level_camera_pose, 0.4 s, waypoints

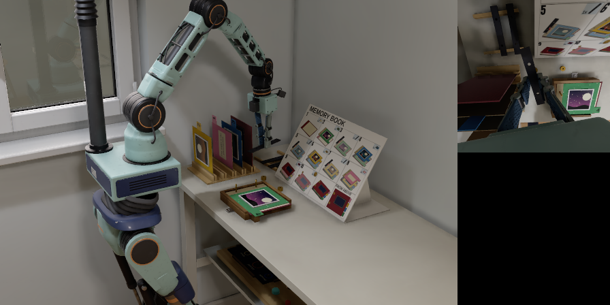R 121 804 2098, 6 100 2, 66 -2 -75, 21. Base. Camera 954, 0 37 93, 100 1 0
R530701774506600502566498425021 B500500500

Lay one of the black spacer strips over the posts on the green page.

R521711738500600499549499413000
